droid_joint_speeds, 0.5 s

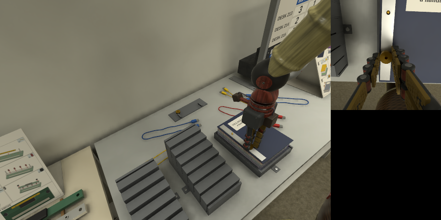R joints -13 -1 48 105 0 28 -167, 441 97 105, -1 0 -100, -1 -100 0, 23. Torso joints 255. Base. Camera 271 499 630, 67 -36 -65, -58 -80 -15

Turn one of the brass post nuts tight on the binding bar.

[0.01, 0.00, 0.00, 0.00, 0.01, 0.00, 0.63, 1.00, 0.000, 0.000, 0.000, 0.000]
